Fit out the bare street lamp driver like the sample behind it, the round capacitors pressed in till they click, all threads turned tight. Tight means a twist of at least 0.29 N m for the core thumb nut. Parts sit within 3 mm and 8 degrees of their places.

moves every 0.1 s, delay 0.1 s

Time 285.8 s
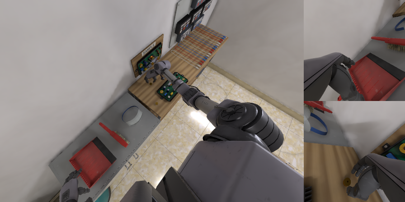C569 R497704373500600500400500501037t515521624i523573626m505573625r489540566l473538559e559639307 L405676194491600498563504423096t515512623i526395624m505394625r484394622l460398603e468623107

hold
R501509499t500501500i500498500m500499500
R500517497t500505500i499495500m500496500
R499517496i499494500
R499512497t500504500i499494500m500496500
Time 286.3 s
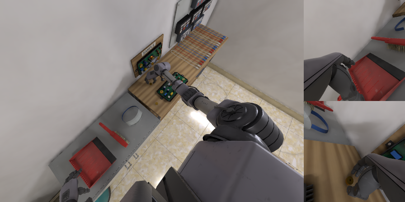C569 R497708373500600500400500501032t515524624i523570626m505571625r489540566l473538559e558639306 L405676194491600498563504423096t515512623i526395624m505394625r484394622l460398603e468622106

R500506498t500504500i499494500m500496500
R501503499i499494500m500496500
Rt500504500i499494499m500496500
Rt500504500i499494499m500496500
Rt500499500i500499499m500496500
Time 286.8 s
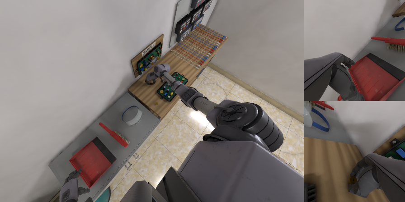C569 R497710372500600500400500501020t515528624i522562626m505565625r489540566l473538559e557640306 L405676194491600499563504423096t515512623i526395624m505394625r484394622l460398603e468622106

Rm500496500
Rm500496500
R500499500t501506499i500498500m500500499
R501494501t501512498i500496500m500498499r500500498l500500499
R505486500500499500500t501517496i499493499m500496498r500500497l500500497
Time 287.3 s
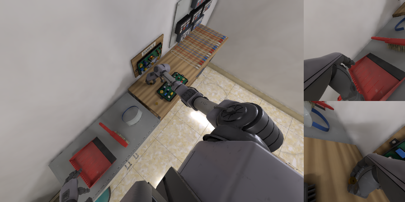C569 R497710372500600500400500501019t515527624i522561625m505562625r489540566l473538559e557640306 L405676194491600498563504423096t515512623i526395624m505394625r484394622l460398603e468622106

R516476496500496500500i499492498m500494498
R527467491500492500500t501514496i499491497m500492497r500500497
R535462486500490500500m500491497r500500497l500500498
R539462484499489501500l500500498
R544471484499488501500m500492497r500500497l500500498
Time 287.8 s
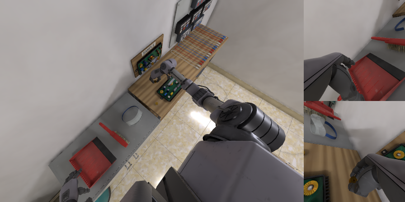C569 R507697369500600501400500492016t515530624i522560625m505562625r489540562l473538556e573638306 L405676194491600499563504423096t515512623i526395624m505394625r484394622l460398603e468622106

R550482485499487500500l500501498
R553493490499488500500
R551499496499489501500r500501498l500501498
R538504501499492501500t501512497i500494498m500493497r500501498l500501498
R522506503499496500500t501510497m500494497r500501498
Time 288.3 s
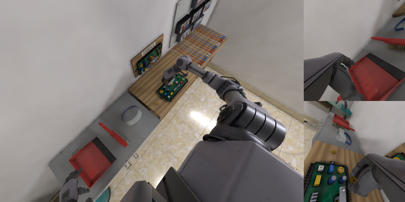C569 R534688363499600501405499469016t515530624i522560625m505562625r488541558l473539553e602622310 L405676194491600499563504423096t515512623i526395624m505394625r484394622l460398603e467622106

R508505501r500501498
Ri500495498m500495498r500501499l500501499
Rr500501499
hold
hold
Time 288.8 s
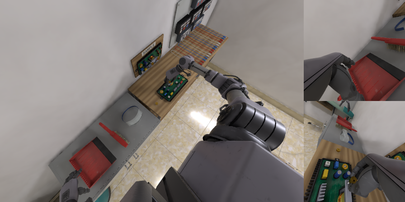C569 R538690364499600500405499468017t515529624i522560625m505562625r488542556l472540551e604620311 L405676194491600499563504423096t515512623i526395624m505394625r484394622l460398603e468622106

R500502499
R499504499500500499500
R499505499
R499504499
R500501499
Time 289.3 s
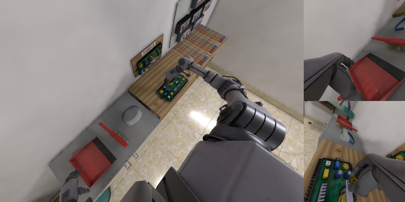C569 R537692363500600500405500468017t515529624i522560625m505562625r488543556l472540551e603621310 L405676194491600498563504423096t515512623i526395624m505394625r484394622l460398603e468622106

R500500498
R501500499
R502500501
R502500502
R500500503
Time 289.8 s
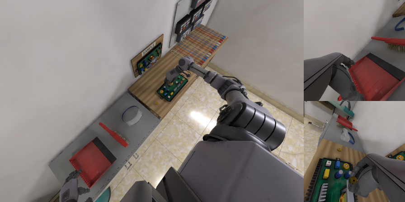C569 R538692363500600500405500468017t515530624i522560625m505562625r488543556l472540551e603621310 L405676194491600499563504423096t515512623i526395624m505394625r484394622l460398603e468622106

R499501502
R498501500
R499501499
R500503499
R500504500
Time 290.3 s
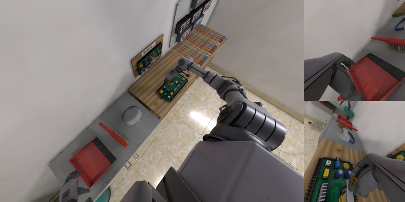C569 R537692363500600500405500468017t515530624i522560625m505562625r488543556l472540551e602622310 L405676194491600498563504423096t515512623i526395624m505394625r484394622l460398603e468622106

R500504500
hold
hold
R500500500500509500500
R500500500500520500500
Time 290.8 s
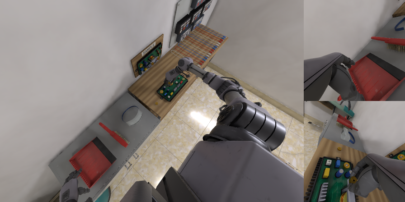C569 R537694363500600500405500469017t515529624i522560625m505562625r488543556l472540551e602623310 L405676194491600498563504423096t515512623i526395624m505394625r484394622l460398603e468622106

R500501501500532500500
R500501501500541500500
R500501501500545500500t501512497i500494498m500493497
R499501501501544500500t501513497i499492498
R499500501501545500500t501514497m500492497
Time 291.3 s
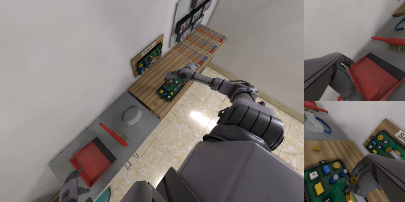C569 R537694364500600499406501533016t515530624i522560625m505562625r488543556l472540551e613618303 L405676194491600499563504423096t515512623i526395624m505394625r484394622l460398603e468622106

R499500501501547500500
R499501501501549500500t501514496
R499501502501552500500
R500501502501555500500
R500501502501556499500
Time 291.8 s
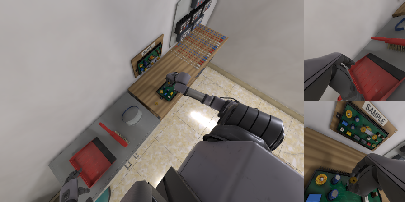C569 R537694364499600499465500594016t514529625i521559625m505562625r488543556l472540551e607635287 L405676194491600498563504423096t515512623i526395624m505394625r484394622l460398603e468622107

R501501502500556499500
R501501502500556499500
R501501501500556499500
R501501501500556499500
R501500500499554499500
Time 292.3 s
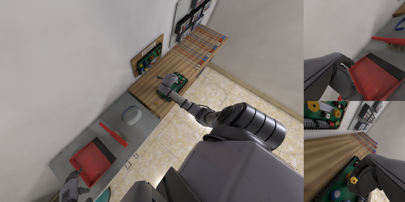C569 R537694365498600501560500580016t513529624i521558625m505561625r488543556l472540551e578650280 L405676194491600498563504423096t515512623i526395624m505394625r484394622l460398603e468623107

R500500500499535498500
R500500500499515498500t504516496i500495498
hold
hold
Rt502512497m500494498
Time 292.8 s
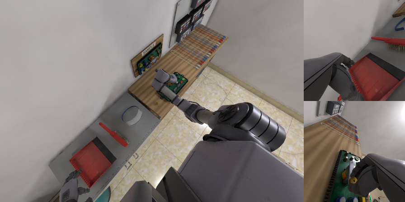C569 R537694365500600501587500549016t514529624i522559625m505562625r488543556l472540551e563650286 L405676194491600498563504423096t515512623i526395624m505394625r484394622l460398603e468622107

R500499500t500504499i500498499m500498499
Rt499500500i500499500m500501500
R500499500t500499500i500501500
R500498500t500499500m500501500
R500497500t500499500i500501500
R499494499500498500500t500497500i500502500m500502500
R497490496500493501500t500494500i501508500m500506500r500499502l500499502
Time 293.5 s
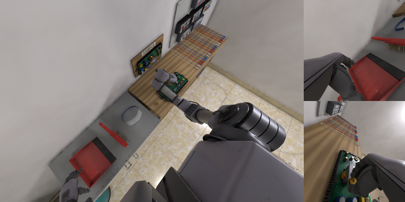C569 R537693365500600501587500549021t514527625i522561625m505564625r488543556l472540551e563650286 L405676194491600498563504423096t515512623i526395624m505394625r484394622l460398603e468622106

R493489489501481501500t501493500i501511500m500509500r500499505l501498505
R488491481502468501500t501496500m500507500r500499505l501497506
R485494476502461502500r500499505l500498505
R484495475501458503500r500499505l500500504
R484496475501456503500r500499505
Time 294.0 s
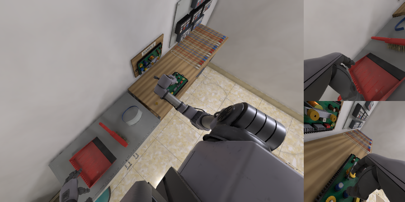C569 R532688357497600502555500584037t515521625i523572625m505572625r489541561l473537557e572652276 L405676194491600498563504423096t515512623i526395624m505394625r484394622l460398603e468622107

R483498475501456503500
R483499475500456503500l500500501
R483500475500456504500
R483501475499456504500
R483503476498457503500
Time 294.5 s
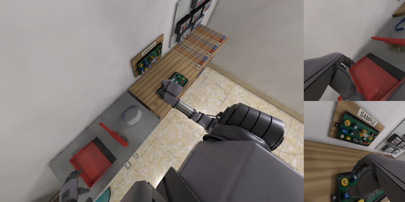C569 R523687344492600499478500598037t515521625i523572625m505572625r489540566l473538559e590650265 L405676194491600499563504423096t515512623i526395624m505394625r484394622l460398603e468622106

R484509479498456503500
R486515482497456503500
R487520483497455503500
R487522483497455503500
R487523483496456502500
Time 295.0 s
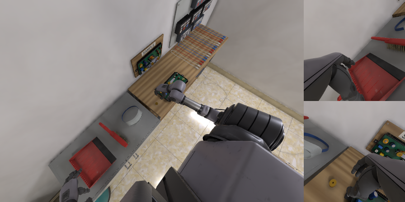C569 R515694333493599489415500553037t515521625i523572625m505572625r489540566l473538559e602643272 L405676194491600499563504423096t515512623i526395624m505394625r484394622l460398603e468622106

R488522484496460501500
R490519488497470501500
R494515491498482501500
R498508495498492500500
hold
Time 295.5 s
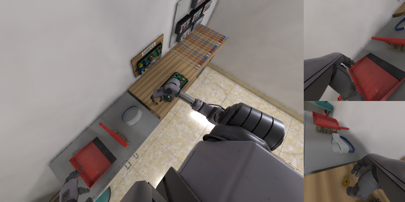C569 R511703326499599483400500502037t515521625i523572625m505572625r489540566l473538559e593645280 L405676194491600498563504423096t515512623i526395624m505394625r484394622l460398603e468623107

hold
R500509497500501500500t500503500i500499500m500498500
R500517493t500506500i500495500m500495500
R500517492t500506500m500495500
R500512495t500506500i500495500m500495500
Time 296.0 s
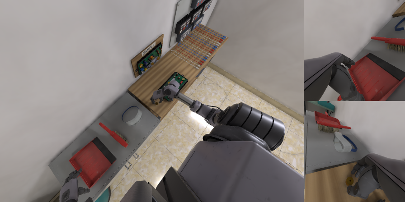C569 R511708324500598482400500502030t515524625i523570625m505569625r489540566l473538559e591647278 L405676193491600498563504423096t515512623i526395624m505394625r484394622l460398603e468622106

R500506498t500506500i500495500m500495500
Rt500505500i500495500m500495500
Rt500505500i500495500m500495500
Rt500501500i500495500m500499500
Rt500506498i500499499m500498498
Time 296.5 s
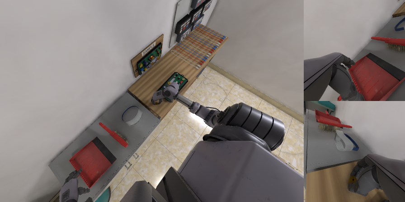C569 R511710323500598483400500502019t515530625i522564626m505564626r489540566l473538559e590648276 L405676194491600499563504423096t515512623i526395624m505394625r484394622l460398603e468622106

Rt501512497i500497499m500496498r500500498l500500498
Rt502517495i500495498m500493497r500500497
R500499501i499493498l500500497
R501494503i499492498m500491497r500500497
R503487508500499500500r500500497l500500498
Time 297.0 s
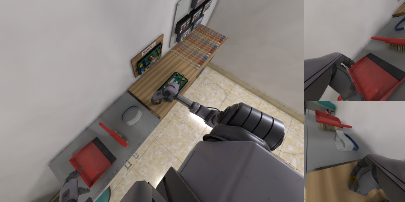C569 R511710323500598483400500502017t515532624i522564625m505564625r489540563l473538557e590648276 L405676194491600498563504423096t515512623i526395624m505394625r484394622l460398603e468622106

R510477517500497500500l500500498
R517468526500494500500r500500497l500500498
R523462532500493500500
R525461535500492500500r500501497l500501498
R527470538500492501500
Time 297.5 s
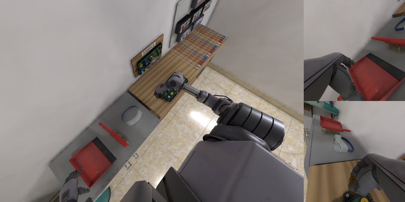C569 R518695335501599483400500493017t515532625i522563625m505564626r489540559l473538554e600638291 L405676194491600499563504423096t515512623i526395624m505394625r484394622l460398603e468622106

R530481541499492501500
R532491545499493500500r500501499l500501498
R533497546500493500500
R534500547500492500500
R535501548500492500500
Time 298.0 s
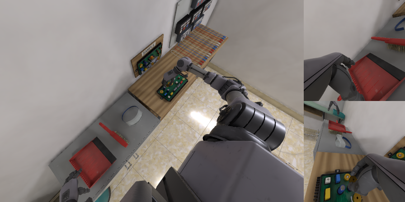C569 R535688357503599483402499479017t515532625i522563625m505564626r488542557l472539552e604621309 L405676194491600499563504423096t515512623i526395624m505394625r484394622l460398603e468622106

R533501546500492500500
R530502541500493499500
R522505530500495499500
R512507516500497499500
R505506505
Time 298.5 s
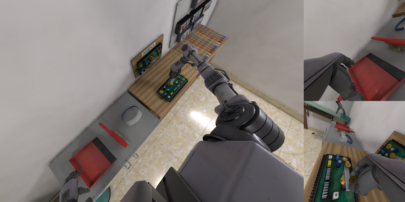C569 R549689378503598483405498469017t515532625i522563625m505564625r488542557l472539551e586620321 L405676194491600499563505423096t515512623i526395624m505394625r484394622l460398603e468622106

hold
R500501501
hold
hold
R500502500
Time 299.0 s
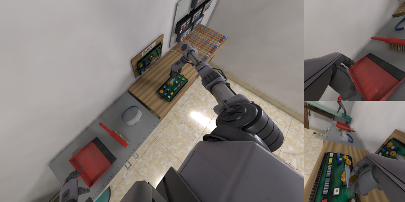C569 R550690379505598483405499468017t515532625i522563625m505564625r488542557l472539551e582620322 L405676194491600499563504423096t515512623i526395624m505394625r484394622l460398603e468622106

R501504500501500500500
R500504500
R500503500
R499502499
R500501498
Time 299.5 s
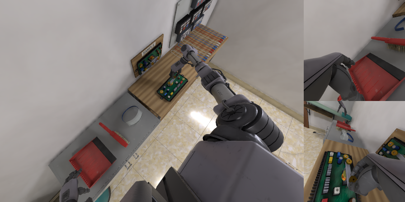C569 R550691379505599484405499468017t515532625i522563625m505564626r488542557l472539551e582620322 L405676194491600498563504423096t515512623i526395624m505394625r484394622l460398603e468622106

R501500499
R502500500
R501500502
R501501503
R499501502t500514496r500501499l500501499
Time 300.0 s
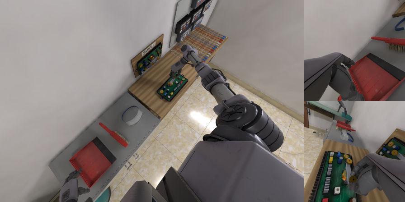C569 R551692379505599484405499468017t515532625i522563625m505564626r488542557l472539551e582620322 L405676194491600498563504423096t515512623i526395624m505394625r484394622l460398603e468622106

R498500501
R499501500
R500503499
R501504500
R500504500
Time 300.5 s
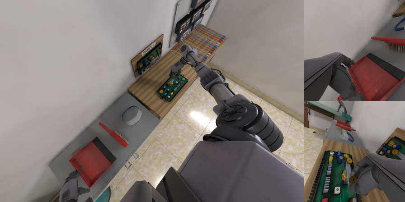C569 R550693379505599484405499468017t514532625i522563625m505564626r488543556l472540550e580621322 L405676194491600498563504423096t515512623i526395624m505394625r484394622l460398603e468622106

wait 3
R500500501t501511497i500495498m500494498
R500499501t500504499i500498499m500498499
Rt500499500i500501500m500501500
R500499501
R500498501t500499500i500501500m500501500
R500497500t500499500i500501500
R500492500t500497500i500503500m500503500
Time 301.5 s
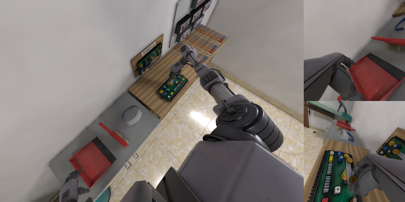C569 R550693379505599484405499468021t515530625i522565626m505565626r488543556l472540550e580621322 L405676194491600498563504423096t515512623i526395624m505394625r484394622l460398603e468622107

R500487500t500493500i501506500m500506500r500499503l500499503
R500484500i500505500m500505500r500498506l501498505
R500484500t500496500m500502500r500497507l501498506
R500489500r500498506l500498505
Rr500499505l500499504
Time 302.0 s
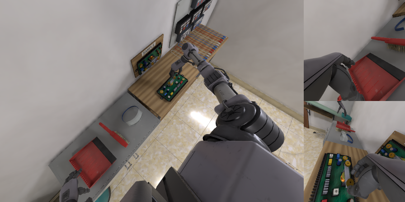C569 R550686379505599484405499468033t514523625i523571625m505571626r489541561l473538555e586619322 L405676194491600499563504423096t515512623i526395624m505394625r484394622l460398603e468622106

hold
Rl500500502
hold
R500497500e499496501 L500496500e500496500
R500490500e499490501 L500490500e500490500
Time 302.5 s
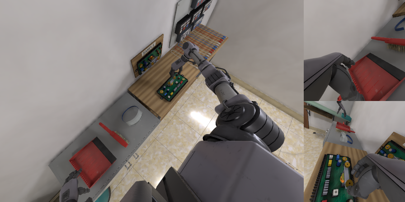C569 R550685379505599484405499468033t514523625i523571625m505570626r489540566l473537559e586619322 L405676194491600499563504423096t515512623i526395624m505394625r484394622l460398603e468622106

R500483500e499483501 L500483500e500484500
R500478500e501479500 L500478500e498477499
R500473500e503476500 L500473500e494470496
R500474500e503476500 L500474500e494471496
R500477500e501478500 L500477500e497476498
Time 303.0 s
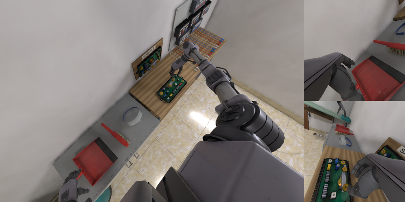C568 R551678383505599484405499467033t514523625i523571625m505570626r489540566l473537560e588613326 L406668197491600498564504423096t515512623i526395624m505394625r484394622l460398603e468616109

R501479499e499479500 L500479500e500479500
R500478499e500478500 L500478500e500478500
R500478500e499478500 L500477500e500478500
R500479500e498479501 L500479500e501480501
R500480500e498479500 L500479500e501480501
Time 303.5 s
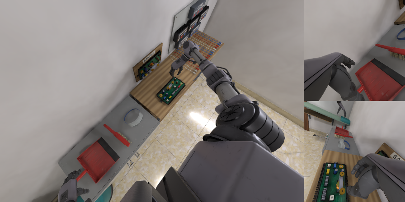C569 R549682383505599484405499468033t514523625i523571625m505570626r489540566l473537560e586617326 L402672199491600499563504422096t515512623i526395624m505394625r484394622l460398603e462619110

R500478500e499478500 L500478500e500478500
R500478500e499478500 L500478500e500479500
R500480500e498479500 L500481500e503482502
R501485500e495481500 L500485500e508488505
R500492500e495488500 L500492500e506494504
